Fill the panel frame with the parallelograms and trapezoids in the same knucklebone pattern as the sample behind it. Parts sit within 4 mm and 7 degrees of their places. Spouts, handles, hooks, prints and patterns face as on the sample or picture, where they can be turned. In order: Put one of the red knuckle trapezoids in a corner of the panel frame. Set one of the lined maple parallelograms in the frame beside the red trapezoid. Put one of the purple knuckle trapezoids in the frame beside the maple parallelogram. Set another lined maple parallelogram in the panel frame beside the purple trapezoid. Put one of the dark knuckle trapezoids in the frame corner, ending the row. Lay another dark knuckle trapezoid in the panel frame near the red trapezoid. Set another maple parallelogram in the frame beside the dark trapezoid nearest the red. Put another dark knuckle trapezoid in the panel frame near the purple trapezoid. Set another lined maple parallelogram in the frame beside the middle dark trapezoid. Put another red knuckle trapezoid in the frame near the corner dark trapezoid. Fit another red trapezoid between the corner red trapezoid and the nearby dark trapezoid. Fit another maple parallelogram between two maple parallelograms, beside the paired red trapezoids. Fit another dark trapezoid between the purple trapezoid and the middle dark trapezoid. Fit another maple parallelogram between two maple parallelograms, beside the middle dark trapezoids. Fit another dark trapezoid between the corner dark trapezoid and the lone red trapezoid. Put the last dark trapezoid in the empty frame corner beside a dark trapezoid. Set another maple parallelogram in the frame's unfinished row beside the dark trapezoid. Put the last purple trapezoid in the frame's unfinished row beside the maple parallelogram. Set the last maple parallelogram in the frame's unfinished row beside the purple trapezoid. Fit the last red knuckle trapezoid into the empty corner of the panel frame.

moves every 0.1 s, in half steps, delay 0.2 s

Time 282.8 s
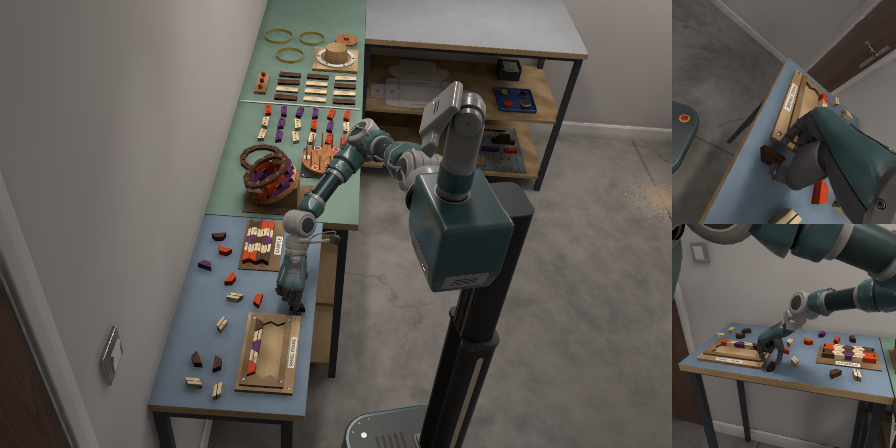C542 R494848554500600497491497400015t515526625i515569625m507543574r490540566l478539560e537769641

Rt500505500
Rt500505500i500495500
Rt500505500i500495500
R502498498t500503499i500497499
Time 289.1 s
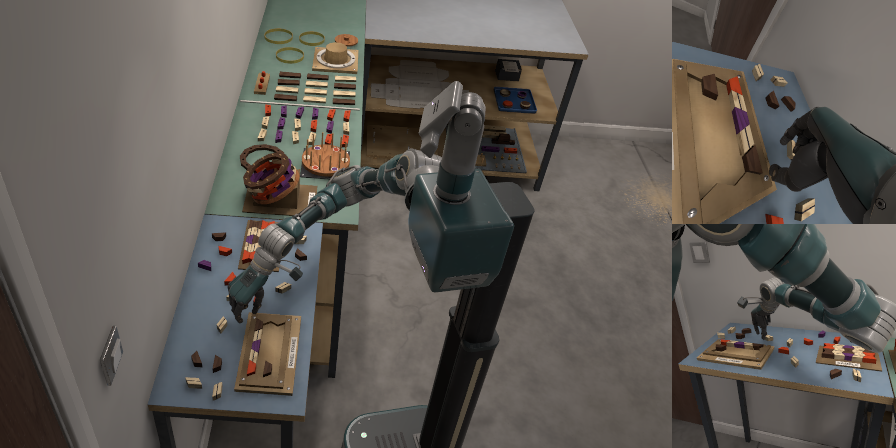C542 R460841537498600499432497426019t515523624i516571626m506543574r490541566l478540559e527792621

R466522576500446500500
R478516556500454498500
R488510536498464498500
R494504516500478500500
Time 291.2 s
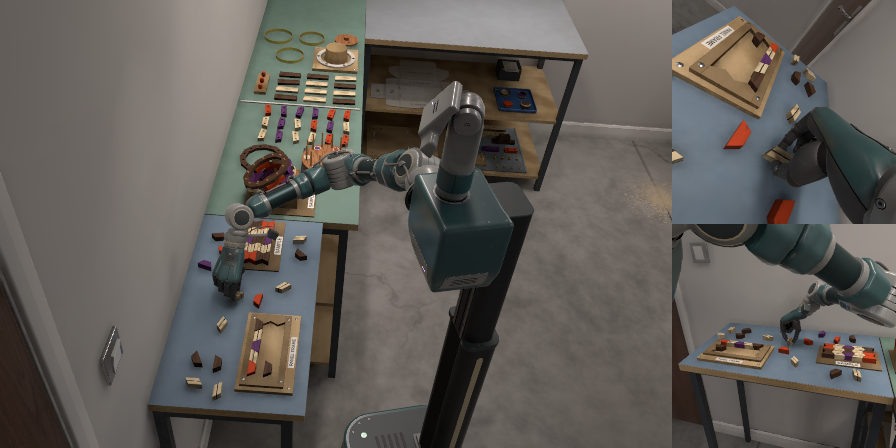C542 R450849561500600496482496402006t515530624i516559625m506543572r490540564l479539558e521783624

R530460450502544500500t501512497m500500497r500500497l500500498
R540478428500552500500m500500497r500500497l500500498e520506510
R546492416498558500500e522538488
R551500406498562500500m500500497r500501497l500501498e522564468
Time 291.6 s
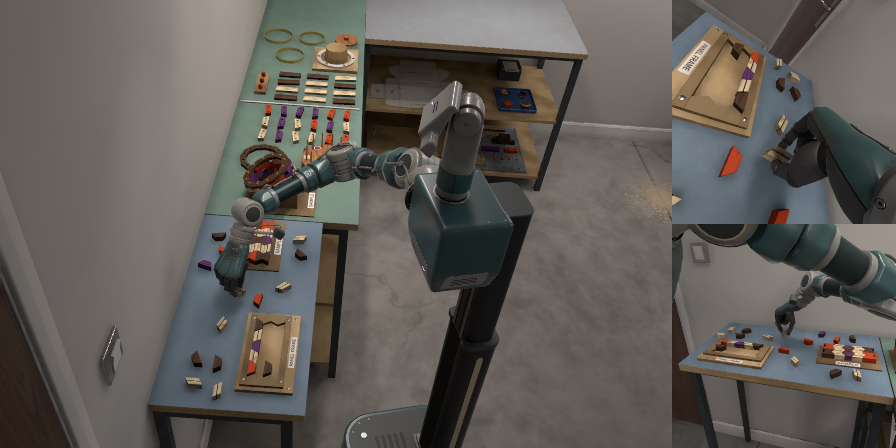C542 R453840555499600498463497407006t515531624i516560625m506544569r490540561l479539555e523779629

R551500406500564500500e520580448
R551500406500564500500m500500497l500501498
R549500408500566502500r499501499
R549502408500566502500
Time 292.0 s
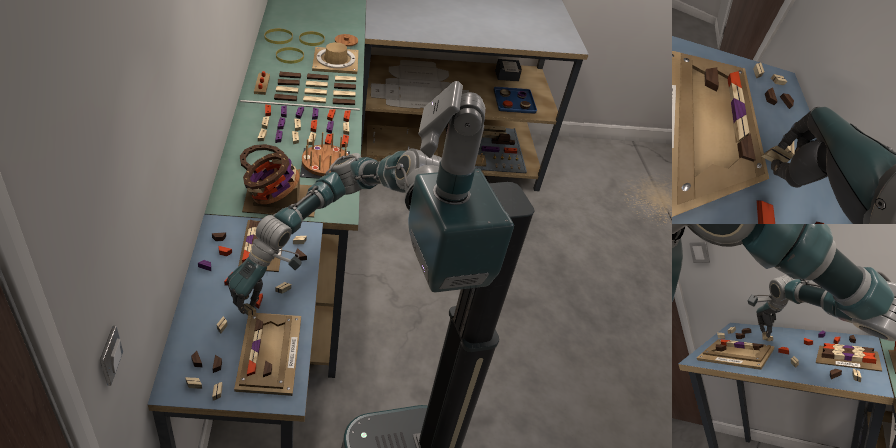C542 R462839537498600498429497429006t515531624i516560625m506544566r491541558l479540553e527790623

R549506410500566500500t502512497m500501498r499501499l500501499
R544512418502562500500
R540516428502558500500
R530516446502546500500r500502499
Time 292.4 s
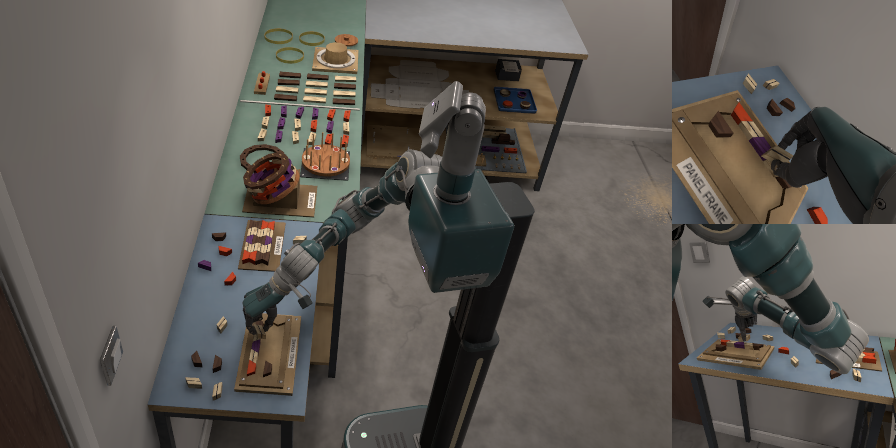C542 R472839519497600498406497467006t515531624i516560625m506544564r490541557l478541551e532809602

R522512464502534500500
R512508482502518500500
hold
hold
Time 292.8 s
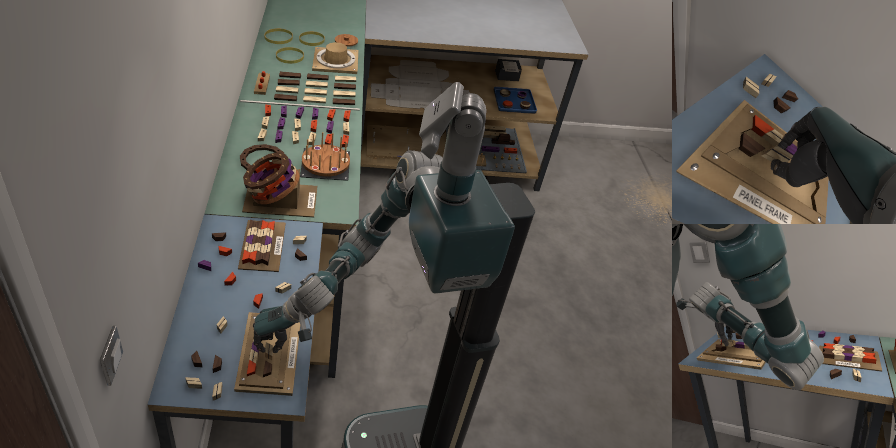C542 R478842508497600500400497500007t516531624i516560625m506545562r490543556l478542551e536818582

R502498498500500500500
R502498498
R500500498502502500500
R500502500504504496500
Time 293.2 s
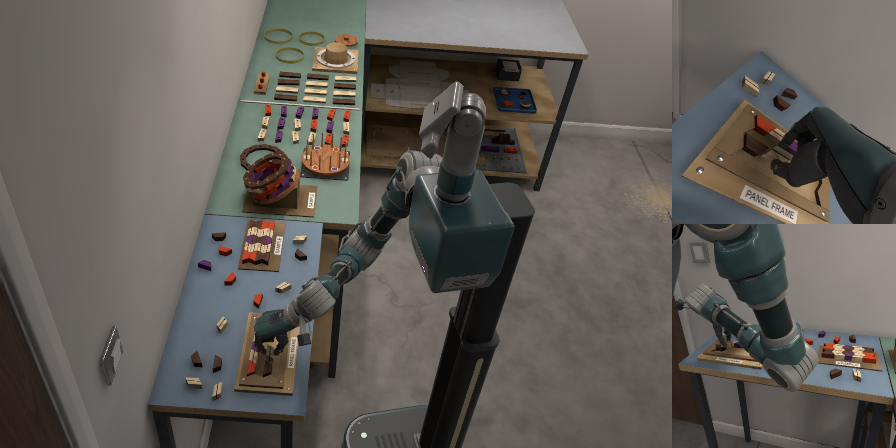C542 R478842507497600500400497503007t516531624i516560625m506545562r490543556l478542551e536818580

R500508502504506494500
R500514502
R502520500
R502520496e498498506
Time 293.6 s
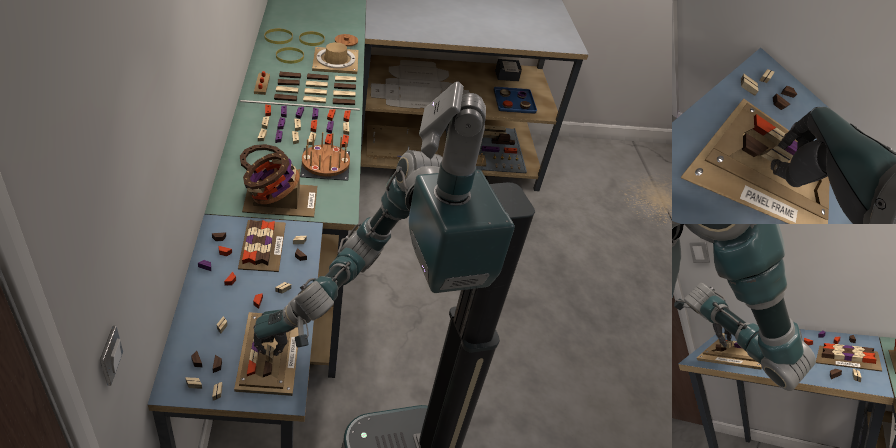C542 R478843508499600502400499506007t516531624i516560625m506545562r490543556l478542551e536818579

R500516494e496498504
R498510496500500500500
hold
hold
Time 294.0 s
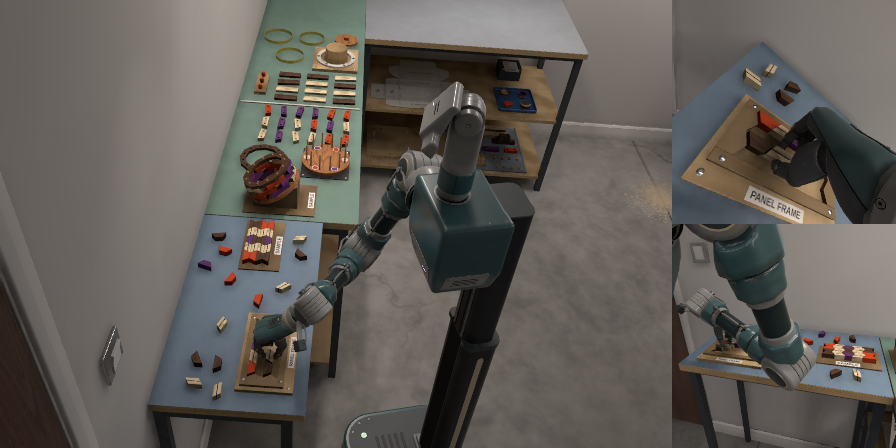C542 R478846507500600502400500506007t516531624i516560625m506545562r490543556l478542551e536818579

hold
R504502498t501507498i500494498
R504506496t500501500i500499500
R504506496502498498500t500499500i500501500
R502500498t500498500i500501500
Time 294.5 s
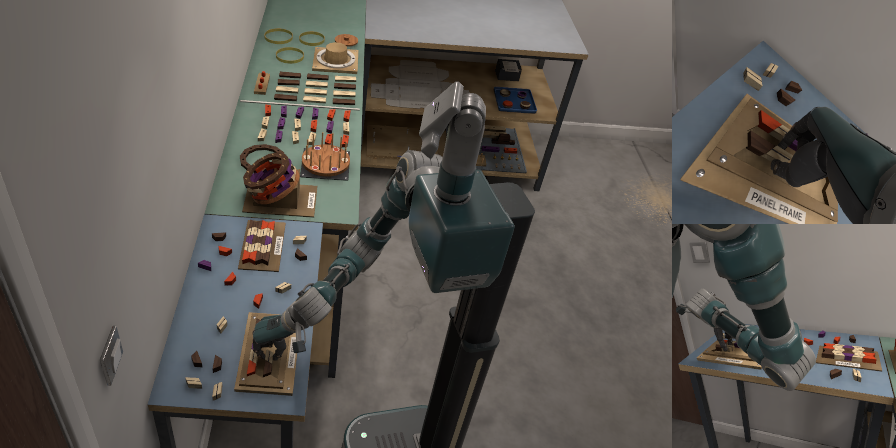C542 R478847507500600502400500506007t516531624i516560625m506545562r490543556l478542551e536818579

R500492498500500500500t500498500i500502500
R500484498t500497500i500502500
R490474498500494502500t500493500i500508500m500500502r500499502l500499501
R474466498500486502500t500495500m500499507r500498506l501498505
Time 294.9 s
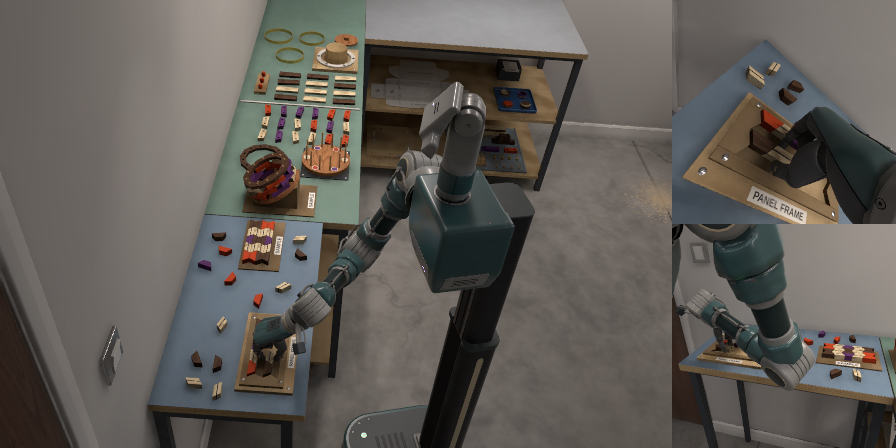C542 R478848507501600503400501506010t516528625i516562626m506545562r490543556l478542551e536818579

R446462498500480502500m500499506r500498504l500499504
R422466498498476500500m500500506r500497504l501498504
R402488497498472502500i499501500m500500506r500498504l500499504
R394510497498470502500l501499504
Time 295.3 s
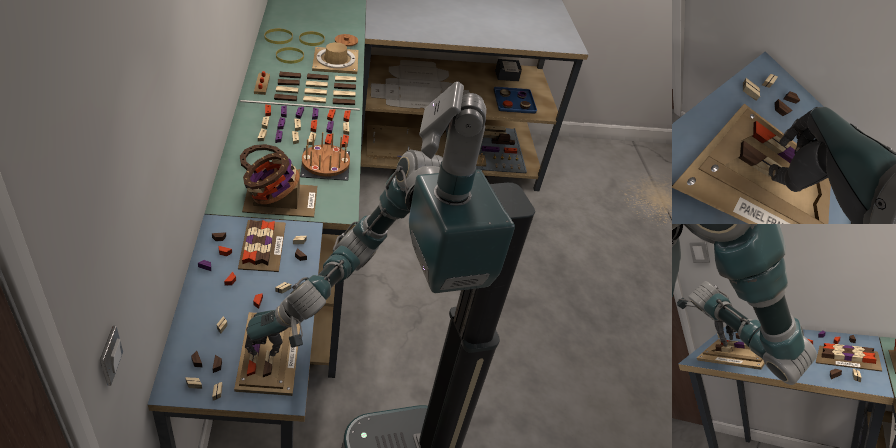C542 R474843507500600502400500500018t515523625i516569626m506544567r490542559l478540554e531816579

R392522497498470502500l500501503e446464510
R392524497496470502500r500500502l501500502e444462506
R402524497496470504500
R416522500498472504500r500501501
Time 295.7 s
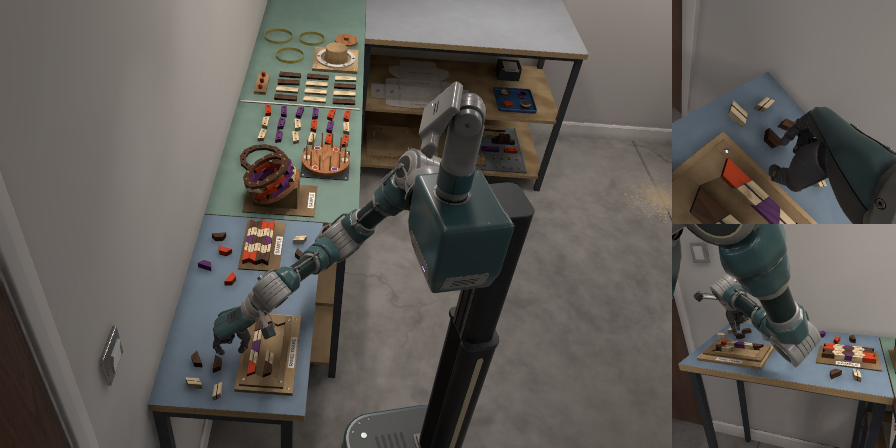C542 R451842506499600501402499478019t515523625i515571626m506543573r490539564l479539559e520810580

R438516500498476504500m500500501r500501501
R460512498498482502500
R482506498
hold
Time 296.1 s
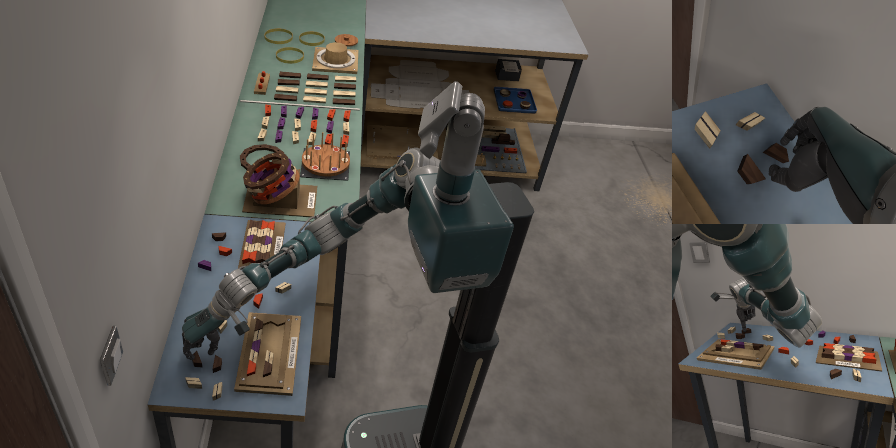C542 R435846506498600500408498461019t515523625i515571626m506543574r490540565l479539560e511804580

hold
hold
R502500500
R502506500t500505500i500494500
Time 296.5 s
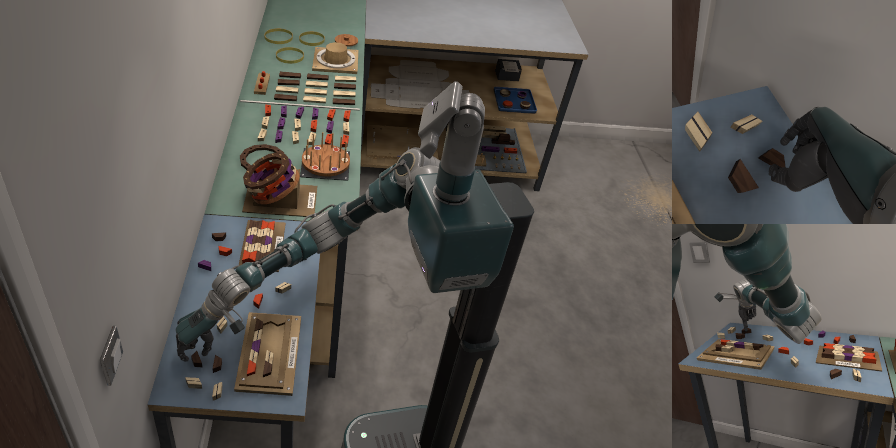C542 R431847506497600499410497456019t515523625i515571626m507543574r490540566l479539560e510802579

R502516500
R504520500t499505500i500493500
R504516500t500505500i501493500
Rt500505500i501494500
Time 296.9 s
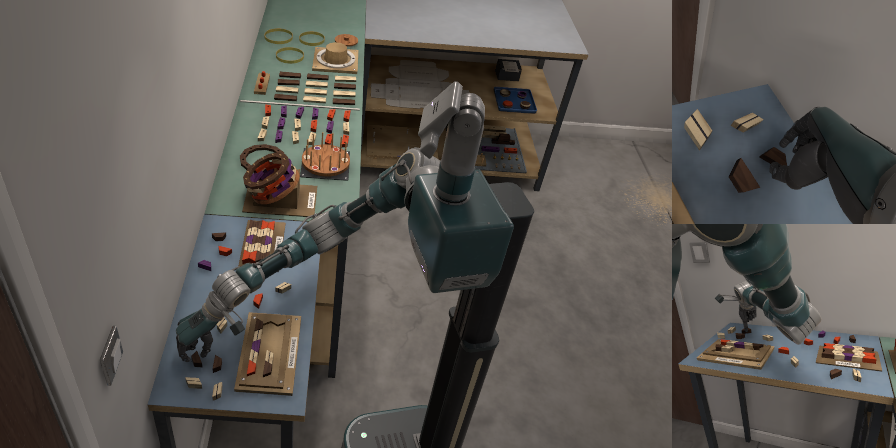C542 R431850506497600498410497456013t515527625i515566626m507543574r490540566l479539560e510803579

R502502498t500504500i501493500
Rt500502499i500496499
Rt500506498i501492497m500500498r500500499l500501499
R504494498t501511497i502489496m500500497r500500497l500500497
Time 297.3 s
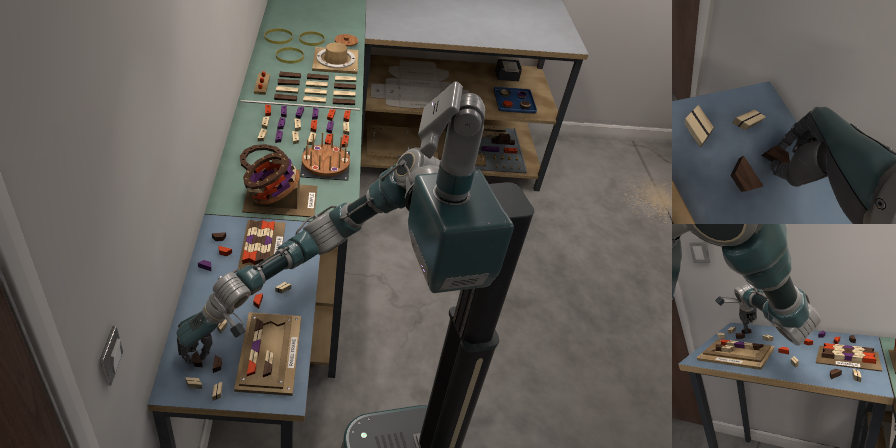C542 R431851506497600498410497456007t515530625i516561627m507543574r490540566l479539560e511803579

R504480498t501512496i502489496l501500497
R506464500t501513496i502489496m500500497r500500497l501500497
R512452502500504502500m500500497r500500497l501501497
R528450504500510500500t501512497m500500497
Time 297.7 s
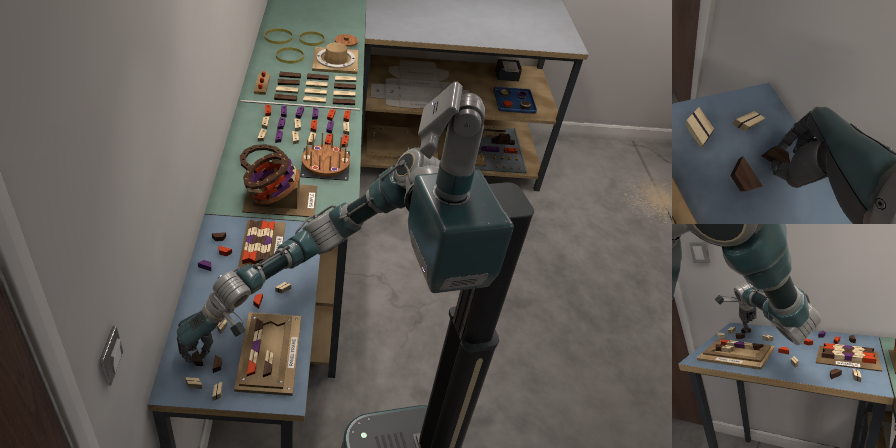C542 R431849506497600498410497456006t515530624i516559625m507544572r490540563l479539557e511803579

R548456506500516500500m500500497r500500497l500500498
R568468510500520500500m500500497r500500497l500500498
R588484515500524500500
R598496517502526500500m500500497r500501498l500501498e550530524
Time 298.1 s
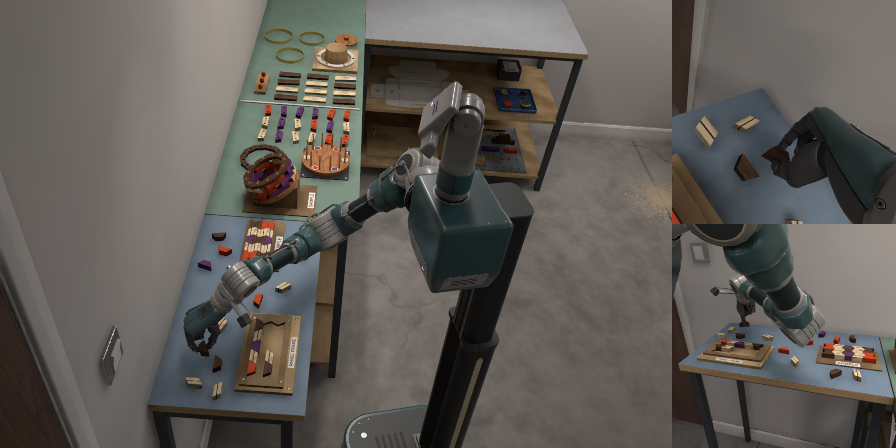C542 R437840507496600498407496463006t515531624i516559625m507544568r490540560l479540554e512804582

R602502517502526500500
R600502517502526498500t502512497m500500497r500501498
R600506517500526498500
R596510515500524498500m500501498r499501499l500501499
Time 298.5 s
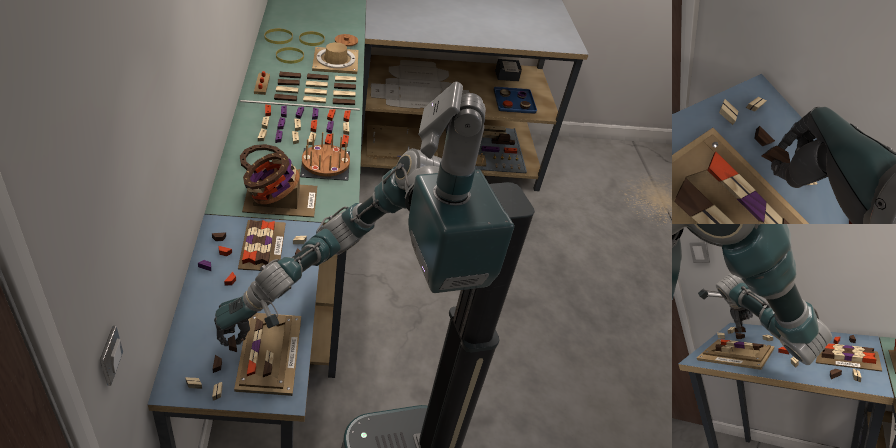C542 R456839511496600499402496480006t515531624i516559625m507544565r490541558l479541552e522810586

R586516514502524500500
R568516510502520500500e542516502
R548514506500516500500r500502499e528510502
R528508504500510500500
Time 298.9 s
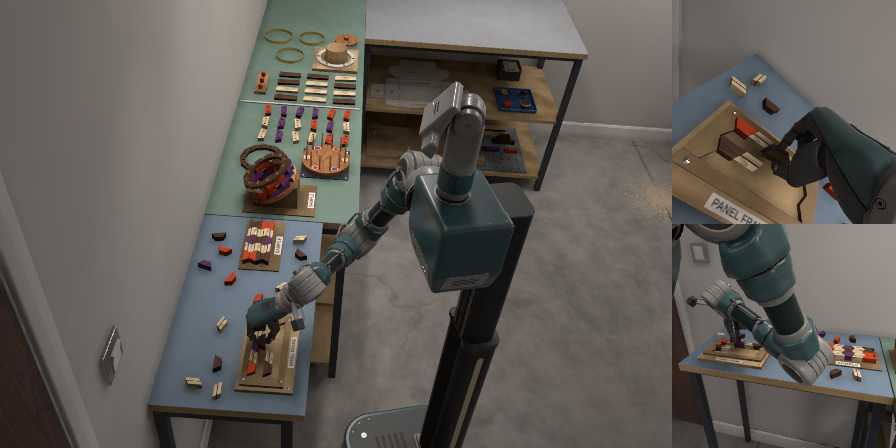C542 R474841515496600500400496498007t515531624i516560625m507545563r490542556l478541551e534815588

R514504500
hold
R502500498502500498500
hold
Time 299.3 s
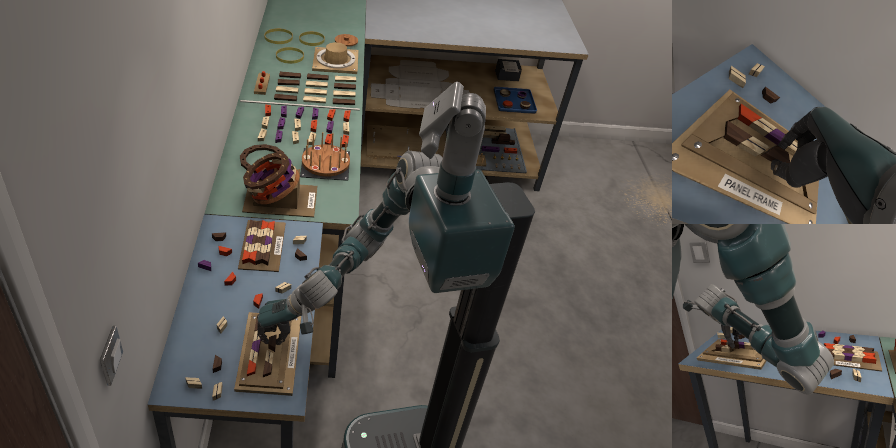C542 R479842515496600500400496504007t515531624i516560625m507545563r490543556l478542551e538817589

hold
R500502500500502498500
R500506500500506496500
R500514500500504496500
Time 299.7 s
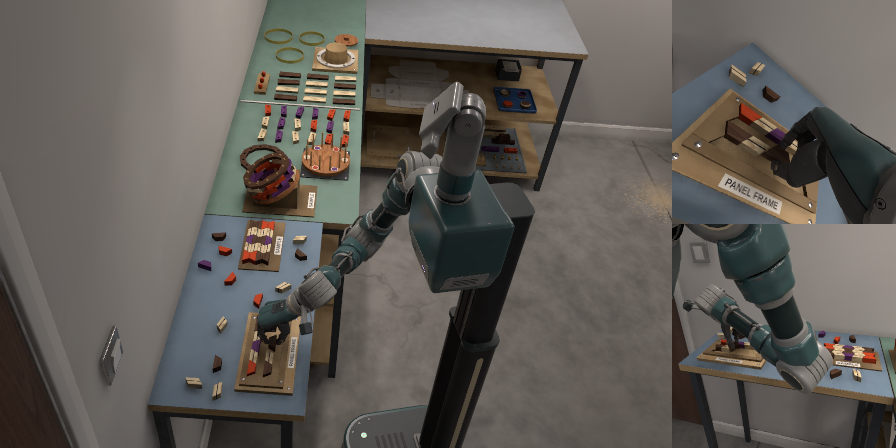C542 R479842516497600500400497504007t515531624i516560625m507545563r490543556l478542551e538817588

R500518500
R500520500
R502518498
R502512496
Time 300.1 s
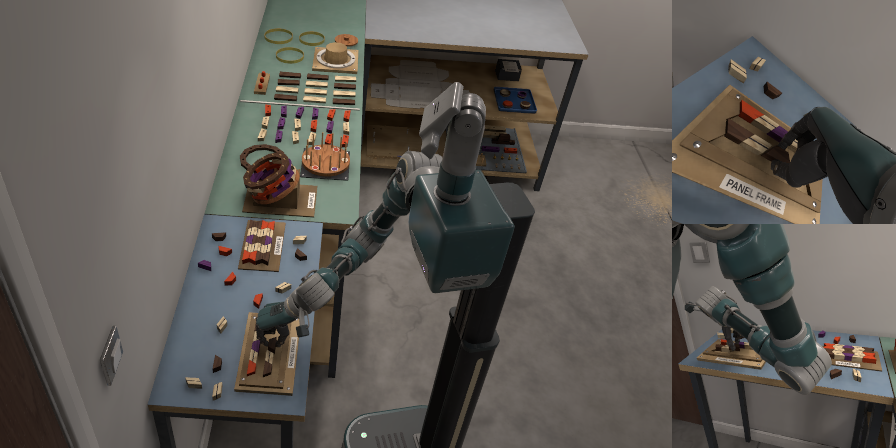C542 R479845516500600500400499506007t515531624i516560625m507545563r490543556l478542551e538817588

R502506496
hold
hold
hold
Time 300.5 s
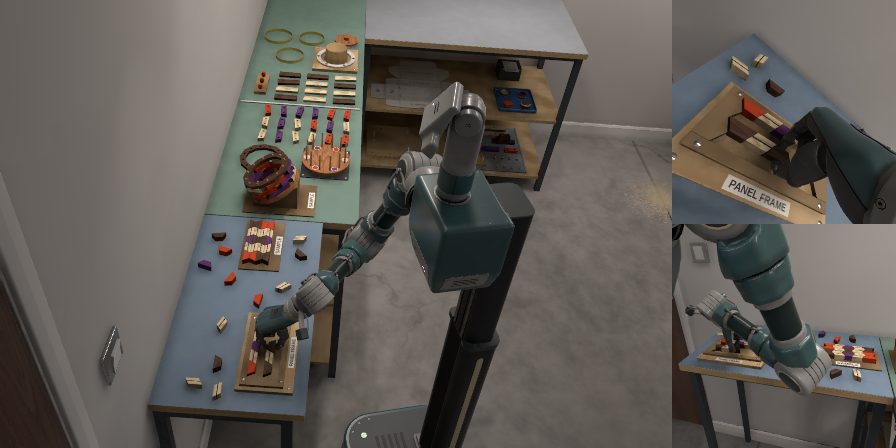C542 R478847515499600500400499506007t515531624i516560625m507545563r490543556l478542551e539818588

R502502498502500500500t501506499i501494499
R502506498t501500500i500499500
R502504498502500500500t500499500i500501500
Rt500498500i500502500
R502494498t500498500
R502486500500502500500t500497500i500503500
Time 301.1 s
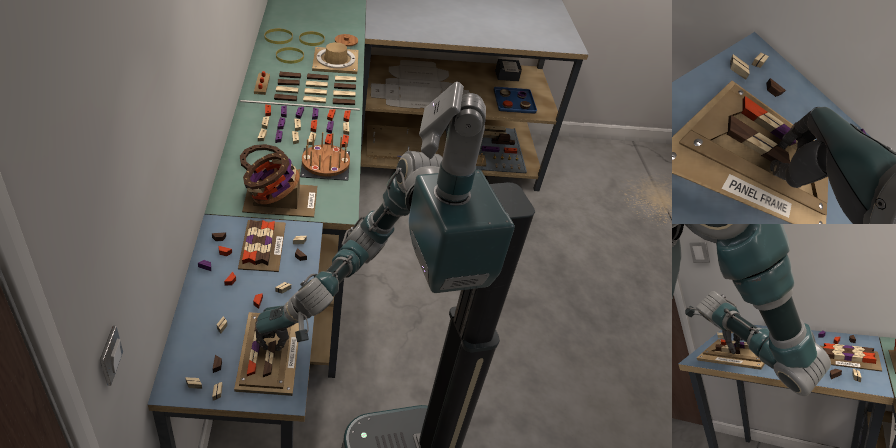C542 R478848515500600501400499506009t516529625i516561626m507545563r490543556l478542551e539818587

R504472510500510500500t500494500i499508500m500499504r500498504l500499501
R506466526500518502500t500496500l501498505
R506462550500524502500m500500506r500498507l500499504
R508464576500530502500m499500506l500499503
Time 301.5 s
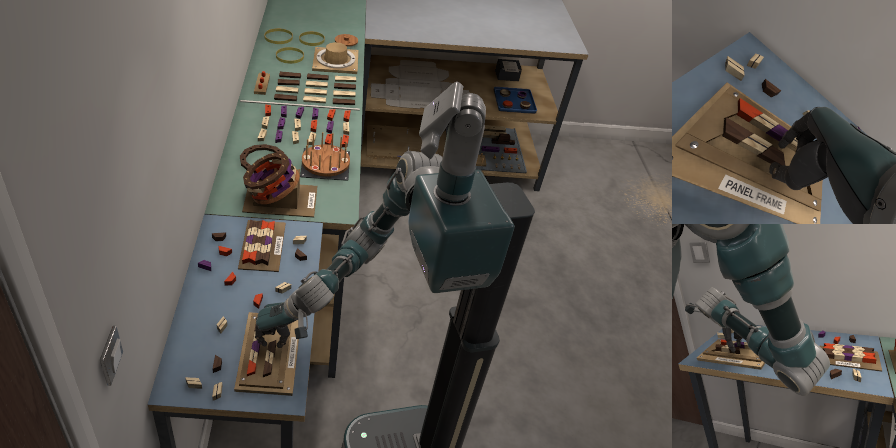C542 R478846516500600502400500508014t515526625i516565626m507545563r490543556l478541551e539818587

R507476596500536502500m499500506l500500502e522492546
R509492606500540502500m500500505r500500502e530490554
R509508608502542502500m500500502r500500502l501500502e538488554
R511516606502542500500m500500502r500500502
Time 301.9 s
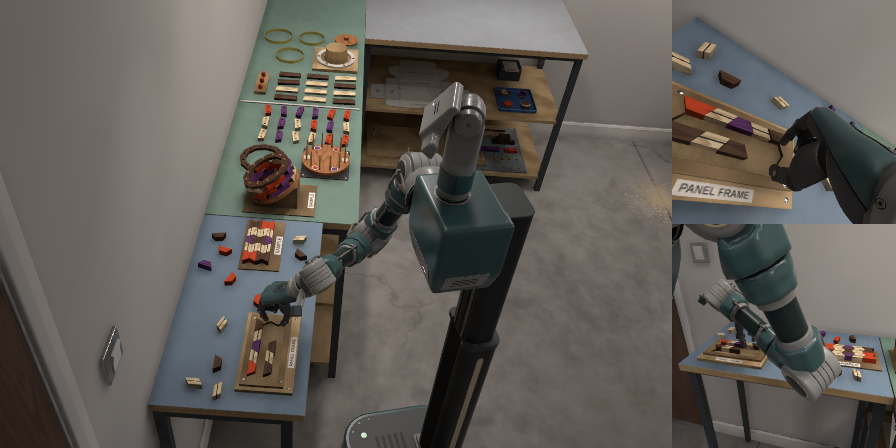C542 R479839533499600501405498531019t515523625i515570626m506544572r490541563l478540556e542817592

R509522606502540502500r500500502l500500502
R509524604500540502500
R509524596502538502500
R508522582502536502500l501500501e530490526
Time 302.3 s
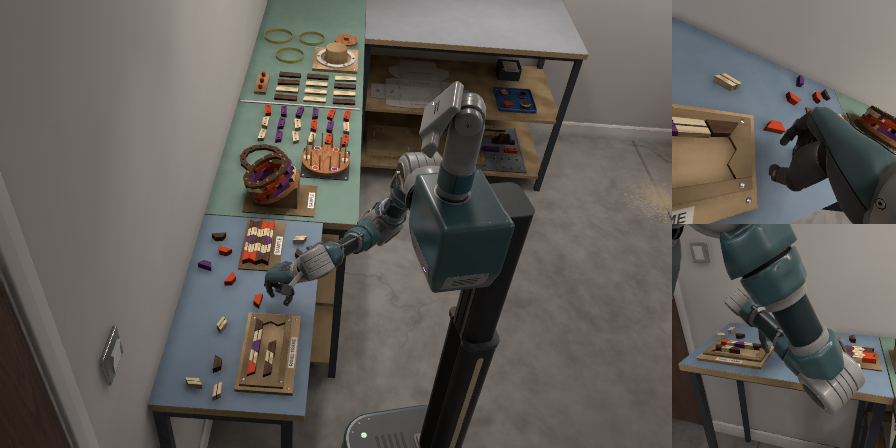C542 R481843555498600502418498557019t515523625i515570626m506543574r490541566l478540558e551815603

R506518560502530502500
R504512538500522500500
R504506518500512500500
hold
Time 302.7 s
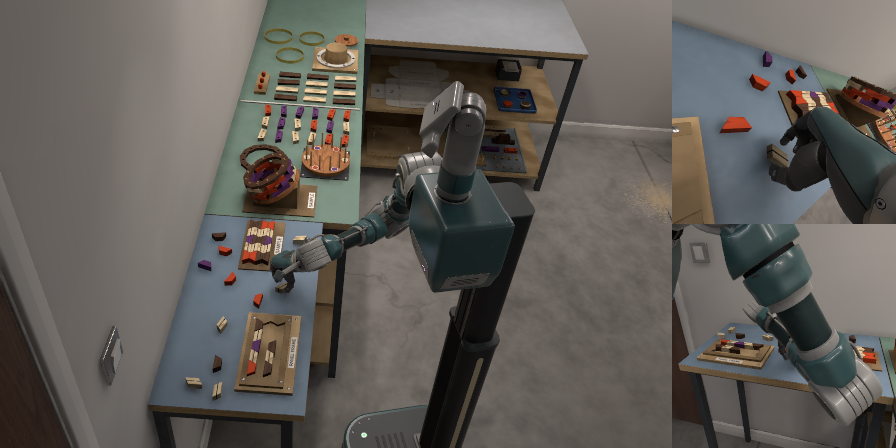C542 R482847570498600502433497574019t515523625i515570626m506544574r490541566l479540559e558813608

hold
hold
hold
R502508498502500500500t500503500i500495500
R502518498t500506500i500493500
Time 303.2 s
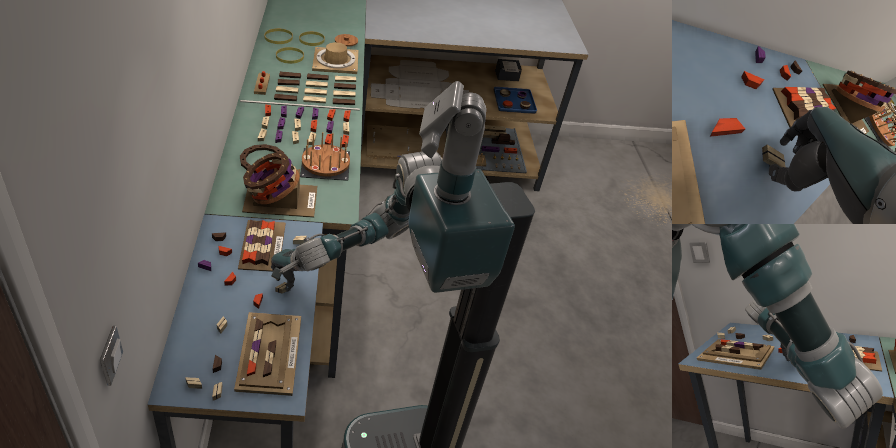C542 R482847572498600502436497577019t515523625i515570626m506544574r490541566l479540559e559813608

R502520498i500493500
R502512498t499505500i500492500
R502504498500498500500t499505500i500493500
Ri501492500
